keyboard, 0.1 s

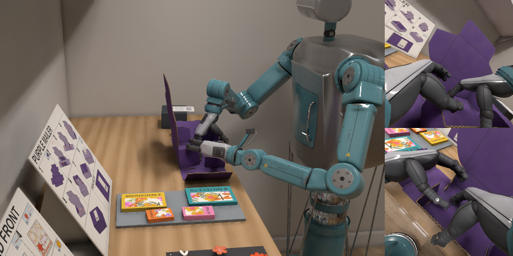R 87 588 1475, 38 92 -10, -88 34 -32, 96, tips 16 -8 122, 21 106 124, 4 105 126. L 46 541 1435, -31 17 93, 95 13 29, 72, tips 15 -3 125, 21 -90 125, 3 -90 126. Base. Camera 627, 1 32 95, 100 -2 0

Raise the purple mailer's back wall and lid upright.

L> f2 w3 x2
